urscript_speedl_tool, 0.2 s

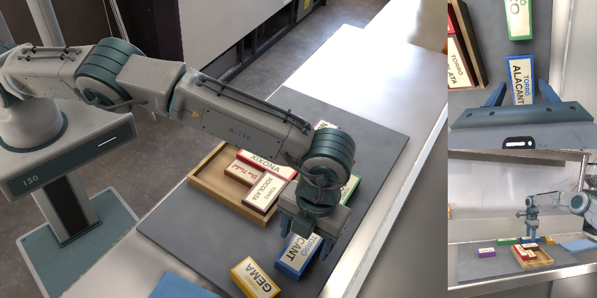R 142 637 374, -1 100 -1, 81 0 -59, 69. Camera 680, -1 72 69, 100 1 0

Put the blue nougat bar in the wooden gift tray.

speedl(in_tool([0.000, 0.000, 0.003, 0.00, 0.00, 0.00]), a=5)
rq_move(162)
